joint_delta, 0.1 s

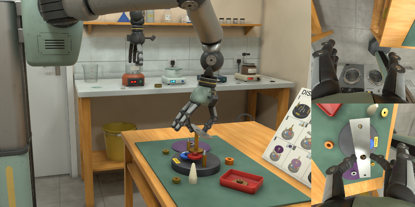R joints 99 33 -120 95 -70 14 -30, 500 -216 994, -18 -2 -98, -98 1 18, 30, tips 0 -24 144, 23 85 142, 0 23 146, -23 80 145. L joints -20 129 9 116 -59 25 -137, 441 429 1165, 0 0 -100, 0 -100 0, 126, tips 0 76 145, 23 -74 147, 0 -74 147, -23 -74 147. Torso joints 875. Base. Camera 59 -1200 1320, 28 94 -22, 96 -28 1

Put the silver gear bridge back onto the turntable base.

R495501499499504496499486t500517494i500500500m500475491r500500500 L501500500501500500500500
